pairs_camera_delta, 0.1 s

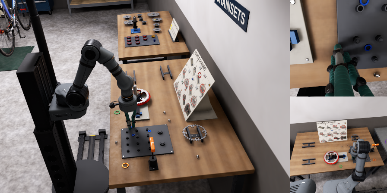R -83 171 1610, 6 82 57, 72 36 -59, 16. Base. Camera 1070, -5 -82 -57

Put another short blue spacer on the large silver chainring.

position x=+0 y=-4 z=-3 rotation rx=+0.0 ry=+0.0 rz=-0.1 grip=-5 | base forward=+0 left=+0 turn_left=+0.0
